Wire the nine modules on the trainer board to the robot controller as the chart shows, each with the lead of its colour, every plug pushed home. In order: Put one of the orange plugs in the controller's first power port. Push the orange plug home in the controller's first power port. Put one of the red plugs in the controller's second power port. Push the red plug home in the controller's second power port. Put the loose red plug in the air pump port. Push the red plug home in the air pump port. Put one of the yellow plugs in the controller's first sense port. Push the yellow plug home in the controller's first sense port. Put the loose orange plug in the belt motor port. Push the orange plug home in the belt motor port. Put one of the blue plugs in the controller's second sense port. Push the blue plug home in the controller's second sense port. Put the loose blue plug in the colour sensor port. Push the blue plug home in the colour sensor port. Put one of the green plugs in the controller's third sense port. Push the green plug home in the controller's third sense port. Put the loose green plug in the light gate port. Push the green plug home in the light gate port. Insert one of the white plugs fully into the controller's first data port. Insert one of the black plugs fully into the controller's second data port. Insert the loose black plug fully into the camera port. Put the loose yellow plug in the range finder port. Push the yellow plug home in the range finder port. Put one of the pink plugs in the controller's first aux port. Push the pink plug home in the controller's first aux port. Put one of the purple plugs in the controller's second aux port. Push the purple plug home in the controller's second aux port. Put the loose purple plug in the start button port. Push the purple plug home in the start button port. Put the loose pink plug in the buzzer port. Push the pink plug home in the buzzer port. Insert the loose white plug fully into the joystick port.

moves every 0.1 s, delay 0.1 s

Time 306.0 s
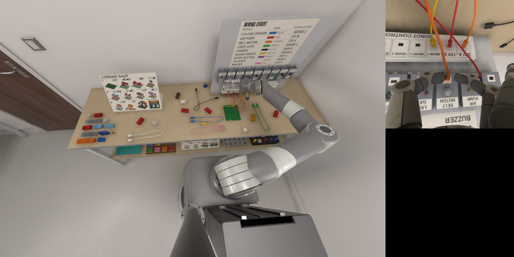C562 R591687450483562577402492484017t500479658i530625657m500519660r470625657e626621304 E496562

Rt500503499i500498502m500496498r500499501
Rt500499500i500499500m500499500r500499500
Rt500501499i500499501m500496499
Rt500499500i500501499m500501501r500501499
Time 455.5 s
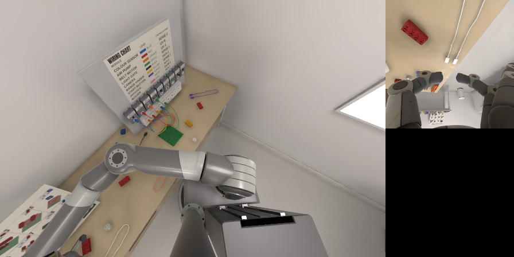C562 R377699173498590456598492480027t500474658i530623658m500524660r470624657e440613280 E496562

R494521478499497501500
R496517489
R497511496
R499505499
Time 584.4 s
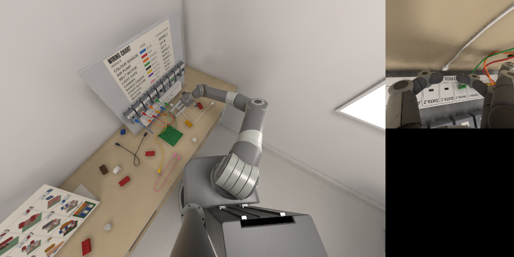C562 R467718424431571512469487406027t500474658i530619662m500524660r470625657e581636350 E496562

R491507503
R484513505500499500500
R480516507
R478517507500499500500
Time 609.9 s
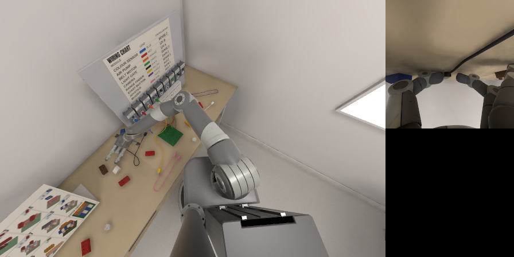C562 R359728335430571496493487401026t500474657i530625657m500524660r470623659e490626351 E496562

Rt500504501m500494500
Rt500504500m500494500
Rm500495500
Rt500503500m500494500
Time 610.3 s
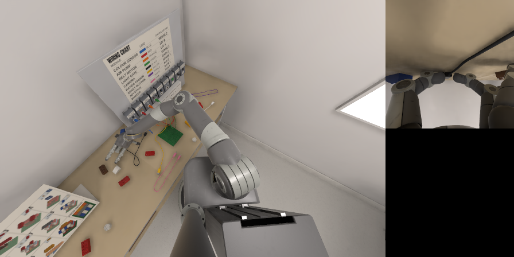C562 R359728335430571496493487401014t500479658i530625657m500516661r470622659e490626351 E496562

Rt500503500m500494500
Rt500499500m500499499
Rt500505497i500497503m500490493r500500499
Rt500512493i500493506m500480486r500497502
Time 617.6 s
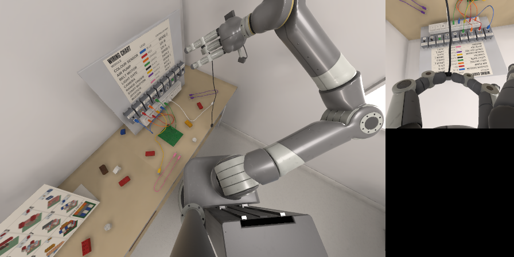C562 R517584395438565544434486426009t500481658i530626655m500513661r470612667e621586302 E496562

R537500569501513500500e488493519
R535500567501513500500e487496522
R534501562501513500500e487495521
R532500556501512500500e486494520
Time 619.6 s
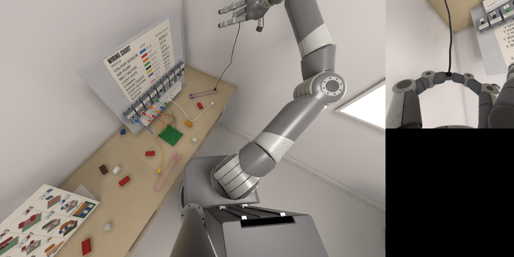C562 R561584463463564568408487462009t500481658i530626655m500513661r470612667e603580327 E496562

hold
hold
hold
hold
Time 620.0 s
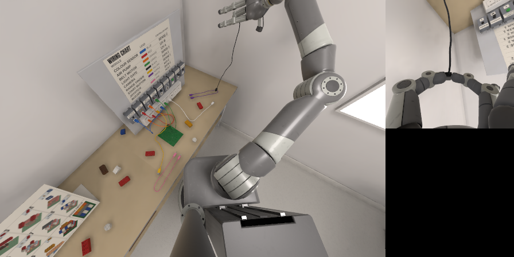C562 R560584463463564568408487462009t500481658i530626655m500513661r470612667e603580327 E496562

hold
hold
hold
hold
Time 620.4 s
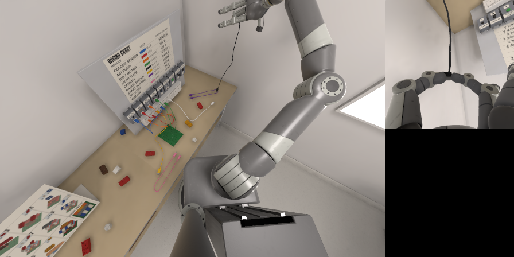C562 R560584463463564568408487462009t500481658i530626655m500513661r470612667e603580327 E496562

hold
hold
hold
hold
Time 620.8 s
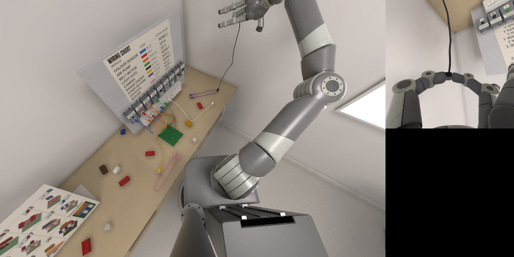C562 R560584463463564568408487462009t500481658i530626655m500513661r470612667e603580327 E496562

hold
hold
hold
hold
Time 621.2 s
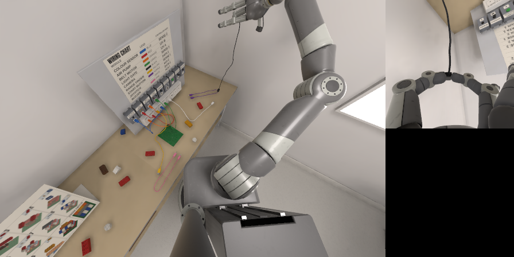C562 R560584463463564568408487462009t500481658i530626655m500513661r470612667e603580327 E496562

hold
hold
hold
hold
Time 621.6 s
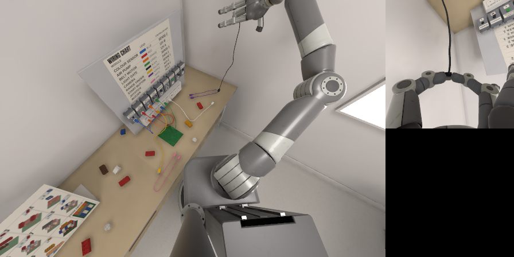C562 R560584463463564568408487462009t500481658i530626655m500513661r470612667e603580327 E496562

hold
hold
hold
hold
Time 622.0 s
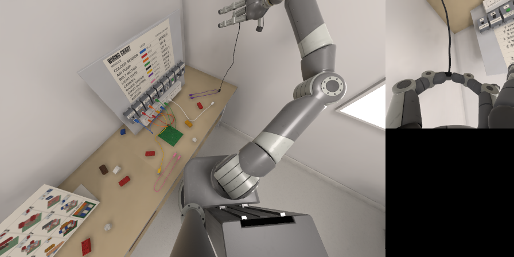C562 R560584463463564568408487462009t500481658i530626655m500513661r470612667e603580327 E496562

hold
hold
hold
hold
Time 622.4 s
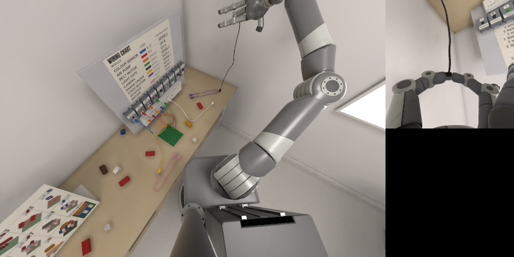C562 R560584463463564568408487462009t500481658i530626655m500513661r470612667e603580327 E496562

hold
hold
hold
hold
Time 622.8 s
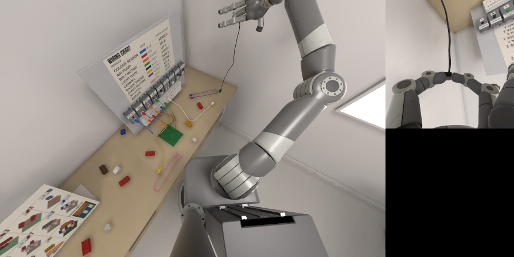C562 R560584463463564568408487462009t500481658i530626655m500513661r470612667e603580327 E496562

hold
hold
hold
hold
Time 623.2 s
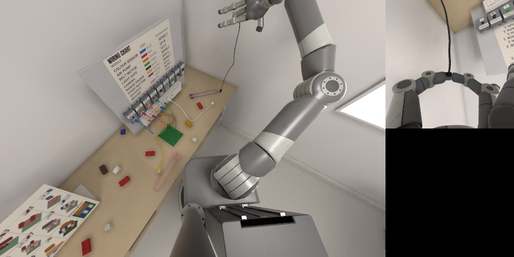C562 R560584463463564568408487462009t500481658i530626655m500513661r470612667e603580327 E496562

hold
hold
hold
hold
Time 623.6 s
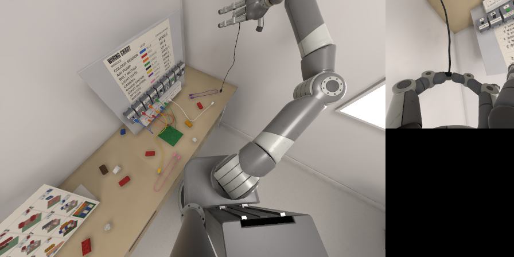C562 R560584463463564568408487462009t500481658i530626655m500513661r470612667e603580327 E496562

hold
hold
hold
hold
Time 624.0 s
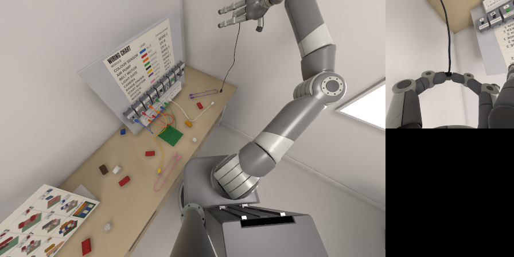C562 R560584463463564568408487462009t500481658i530626655m500513661r470612667e603580327 E496562

hold
hold
R500507500
R499516500
R495530499
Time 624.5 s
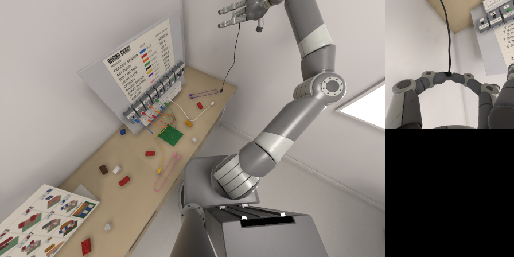C562 R560585463463564568408487462009t500481658i530626655m500513661r470612667e603581327 E496562

R489542497e515524495
R480553495e516530496
R471559494500498501500e513530497
R462563491499495500500e508529501
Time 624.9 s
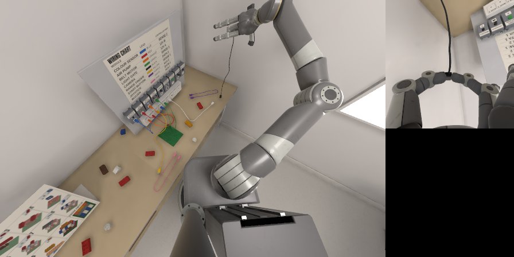C562 R555603462463564568408487462009t500481658i530626655m500513661r470612667e609590325 E496562

R454563488498493499500e503529505
R450562487498490499500e499530509
R449563486497487499500e494531514
R450563484497485498500e492531514
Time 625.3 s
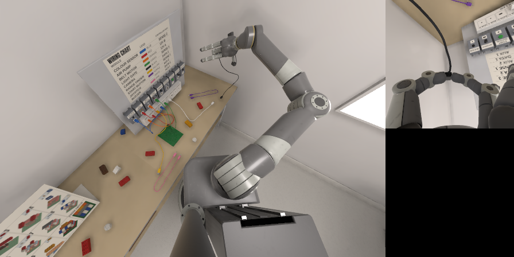C562 R536630457457565562413487453009t500481658i530626655m500513661r470612667e611603327 E496562

R450563483497484498500e489530515
R450562482496484498500
R451562481497484498500e483532517
R452562480497484498500e482534515
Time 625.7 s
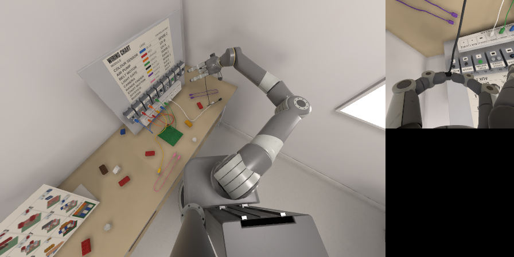C562 R513658449446570547425486435009t500481658i530626655m500513661r470612667e606615334 E496562

R453562478497485498500e479531516
R453562478497485497500e476529516
R453560478498485497500e473528516
R457554482498487497500e471524516
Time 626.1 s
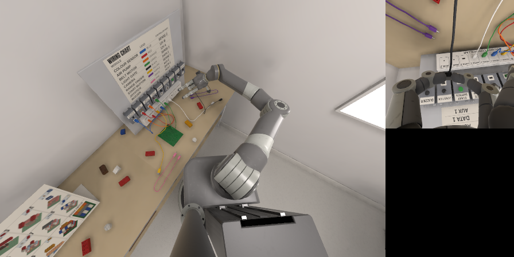C562 R492686439439573531443486419009t500481658i530626655m500513661r470612667e596630341 E496562

R461545488499490498500e471522514
R465535494499494499500
R469526500500497499500
R477519505
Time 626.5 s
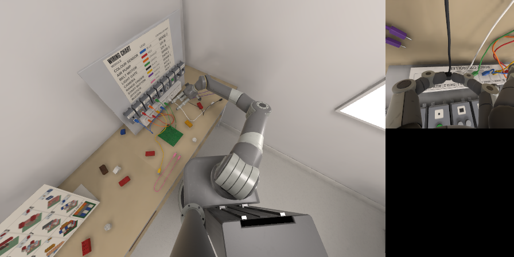C562 R474707433437576519456486412009t500481658i530626655m500513661r470612667e583640348 E496562

R484513507
R490508506
R494505504
hold
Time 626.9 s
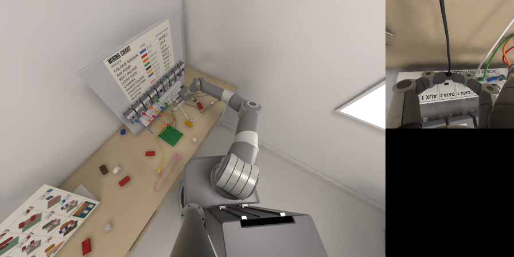C562 R466714436438576519457486411009t500481658i530626655m500513661r470612667e575643351 E496562

hold
R500499500
hold
hold
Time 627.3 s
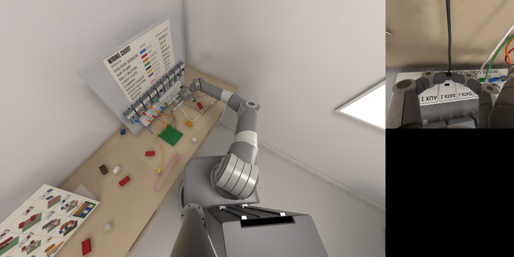C562 R465715436438576519456486411009t500481658i530626655m500513661r470612667e574643352 E496562

R497496501502500497500
R493492503503500494500
R492492503502500495500
R495495503501500498500e495497503
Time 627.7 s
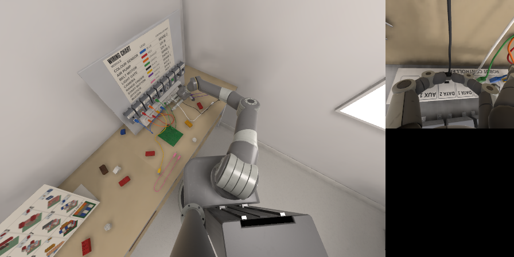C562 R463712437442579521456491411009t500481658i530626655m500513661r470612667e572639353 E496562

R498497502
hold
R500499500
hold
hold
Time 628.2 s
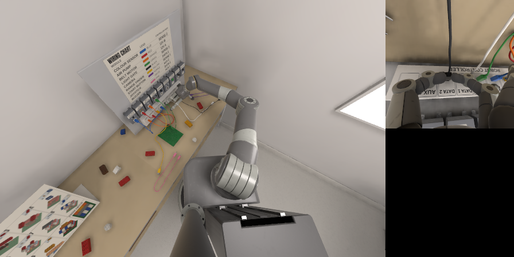C562 R462711438442579521456492411009t500481658i530626655m500513661r470612667e571638354 E496562

hold
R499499501
R498499502
hold
hold
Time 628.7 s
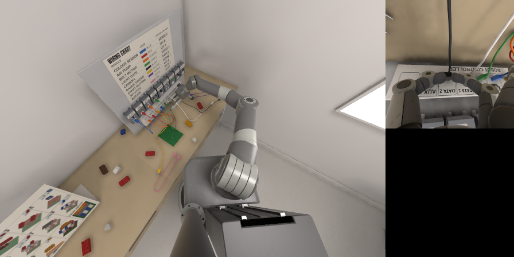C562 R462711438442579521456492411009t500481658i530626655m500513661r470612667e570638354 E496562

hold
hold
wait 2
R499500499
hold
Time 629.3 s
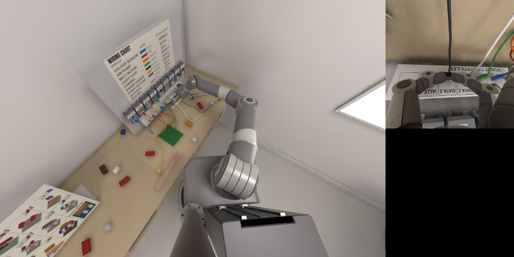C562 R462711438442579522456492411009t500481658i530626655m500513661r470612667e570638355 E496562

hold
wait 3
R500499500
hold
hold
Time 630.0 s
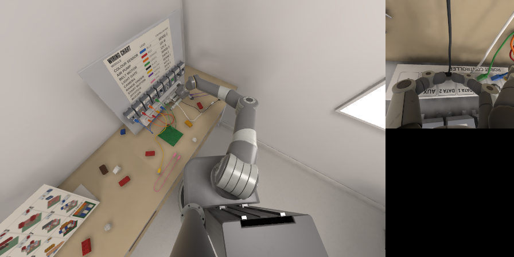C562 R462711438442579521456492411009t500481658i530626655m500513661r470612667e570638355 E496562

hold
R500500500500501500500
R499500501500502500500
R498500501
R498500501
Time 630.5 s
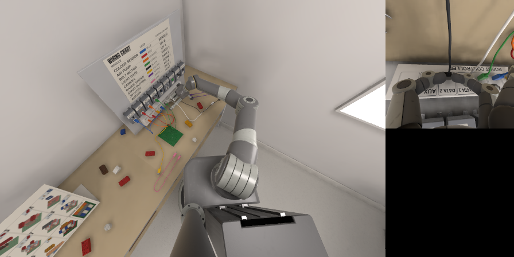C562 R461711438443579522454492411009t500481658i530626655m500513661r470612667e570638355 E496562

R499500501
R499500501
R499500501501500499500
R498500500
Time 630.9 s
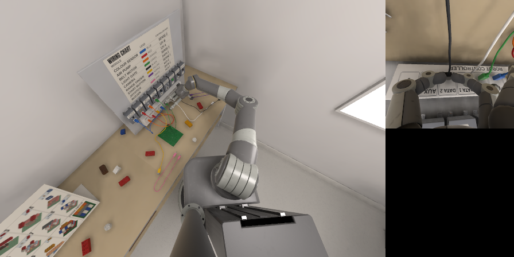C562 R461711439443579523454492411009t500481658i530626655m500513661r470612667e570638355 E496562

R498500500499500501500
R497500500498500502500
R497501500499500501500
R498500501501500499500
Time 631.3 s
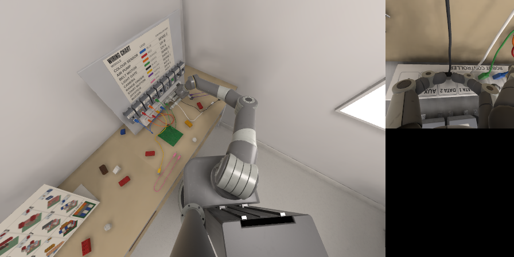C562 R461711439442579522454491412009t500481658i530626655m500513661r470612667e569638355 E496562

R498500501
hold
hold
hold
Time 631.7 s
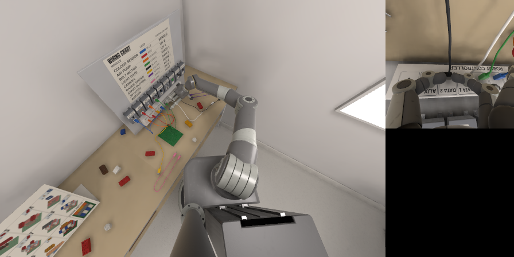C562 R461711439443579523454492412009t500481658i530626655m500513661r470612667e569637355 E496562

R497501500499500501500
R496502500498500502500
R495502500500499500500
R495501500503499498500
R495500501
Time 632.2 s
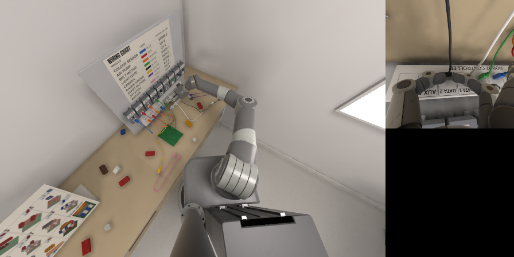C562 R460711439442579522454491412009t500481658i530626655m500513661r470612667e569638355 E496562

R495501501499500501500
hold
hold
hold
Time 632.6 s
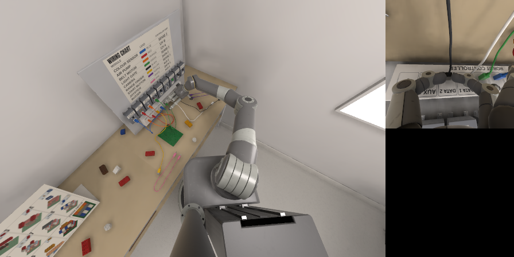C562 R460711439442579522454491412009t500481657i530626655m500513661r470612667e569638355 E496562

R495500501499500500500
R494500501498499501500
R493501501500499500500
R493501502503500499500r500506495
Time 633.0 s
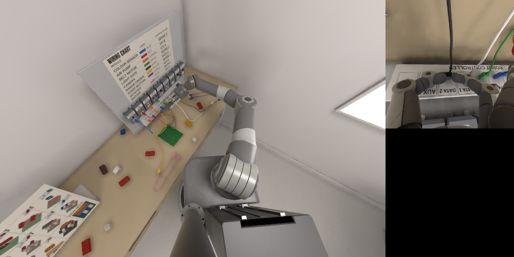C562 R460711439442579521454490412009t500481657i530626655m500514661r470612667e568638356 E496562

R493501502501500500500
R493502502498499501500
R493502502499499500500
R493502502501500499500
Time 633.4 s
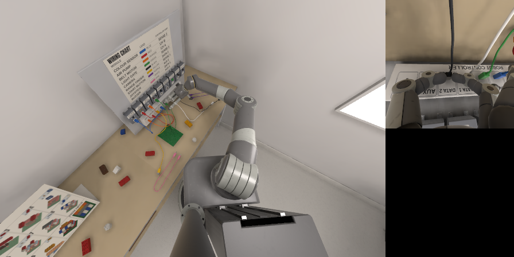C562 R459711439442579521454490412010t500481657i530626655m500514661r470612667e567638356 E496562

R494501501r500506495
hold
hold
hold
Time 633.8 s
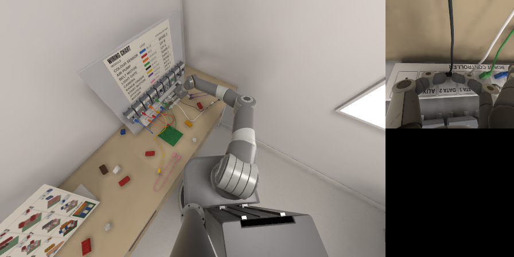C562 R459711440443579522454491412010t500481657i530626655m500514661r470613667e567637356 E496562

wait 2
R495502500e496492503
Re495484505
R495502500500499500500e495482505
Re494481505
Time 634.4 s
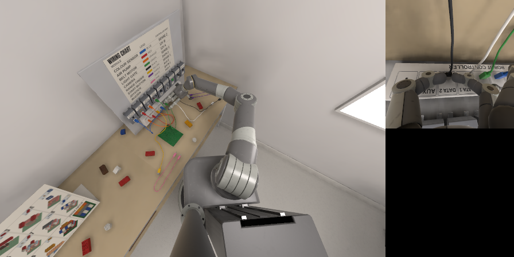C562 R459711440443579522454491412010t500481657i530626655m500514661r470613667e567634357 E496562

R496502500t500505498m500491496r500504497e493484505
R498502501t500501500m500498500r500501499e495489503
R499503501t500499500m500501500r500501500e496495502
Rt500497500m500503500
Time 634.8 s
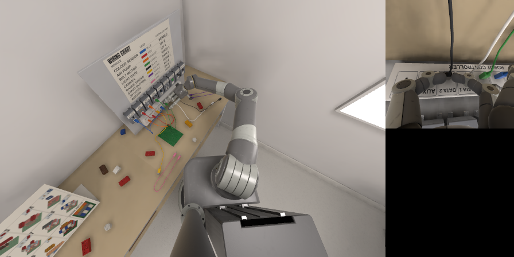C562 R459711440442579522454491412010t500481657i530626655m500514661r470612668e566627358 E496562

R499502500t500496500m500505500r500501499
R500501500t500493500m500509500r500502498
R503500500500501501500t500492500i500499501m500509499r500507495
R504500500500502504500t500496501m500506500r500509493
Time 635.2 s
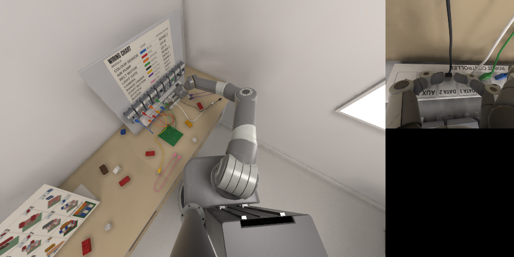C562 R459712440442579522454491412022t500475657i530626655m500520660r470613666e566627358 E496562

R505501498500502508500t500499501m500502500r500508493
R506502496500504512500i500499501r500505496
R507504495500506513500t500501500r500505496
R505504495500505512500
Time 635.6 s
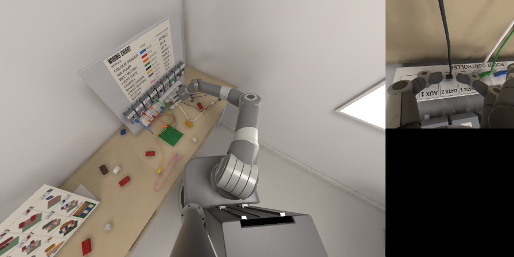C562 R461713439434570525451484414028t500473658i530625656m500524660r470620661e572633355 E496562

R503504497500503509500
R502503499500502505500
hold
hold
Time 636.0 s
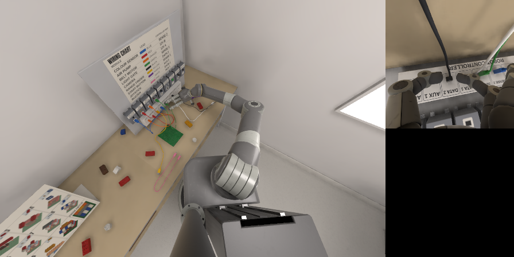C562 R462714438428563528449479417027t500473658i530625657m500524660r470624657e578641350 E496562

hold
hold
R500500499
R500501499
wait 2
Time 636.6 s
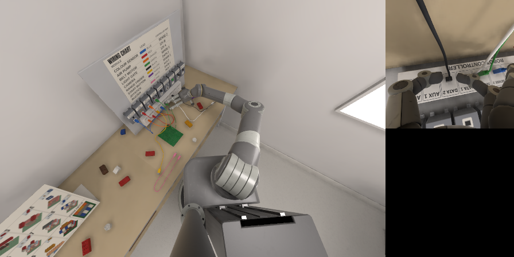C562 R462714437428563528449479417027t500473658i530625657m500524660r470625657e578642350 E496562

hold
Rt500507500m500495500
Rt500510500
Rt500506500m500495500
Rm500495500
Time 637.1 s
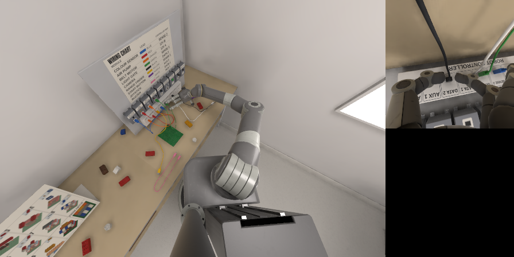C562 R462714437428563528449479417017t500480658i530625657m500520660r470625657e578642350 E496562

Rt500501500m500495500
Rt500502500m500496500
Rt500499499m500498499
Rt500504497i500496504m500492495r500497502
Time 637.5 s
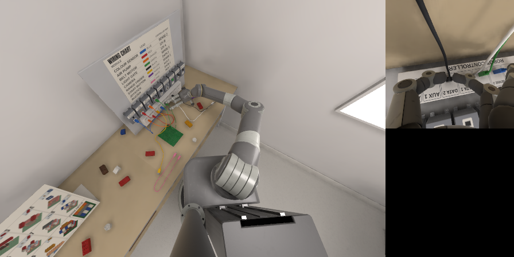C562 R462714437428563528449479417010t500482658i530625657m500515660r470625657e578642350 E496562

Rt500500499i500500501m500499499r500500499
R499500500t500504499i500496503m500494498r500497502
R498500500t500507497i500495504m500490495r500494505
R497500501t500500501i500502498m500501502r500502499
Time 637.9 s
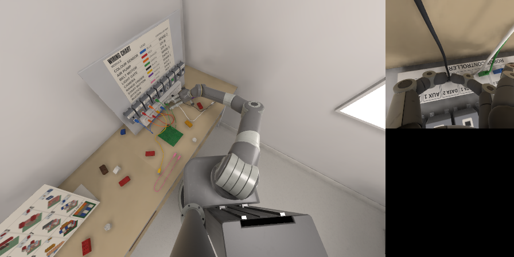C562 R462714437428563528449479417003t500484656i530620661m500510658r470622659e578642350 E496562

R497500502t500499502i500505496m500506503
R495499503i500504497m500507504
R493500504t500499502i500505496m500505503
R494500504t500500501i500504496m500501501
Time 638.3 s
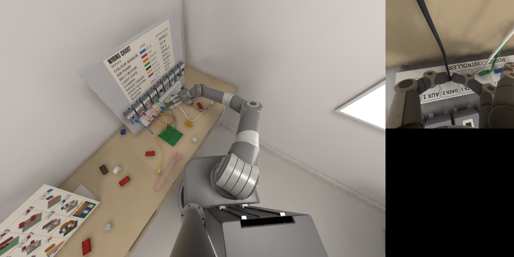C562 R460714438428563528449479416007t500484658i530621660m500514660r470625657e577642351 E496562

R494499504i500503497m500499499
R491499505t500499501i500503497m500499499
R489500505t500498502i500504496
Rt500497503
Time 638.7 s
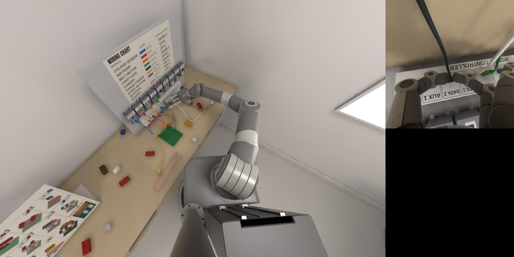C562 R459715440428563528449479417006t500486655i530621660m500516661r470625657e574642352 E496562

R492498502i500503497m500496498
R496497499t500499502i500501499m500492496r500497502
R498497497t500501501i500497503m500489494r500493506
Rt500503500i500493505m500489494r500493506
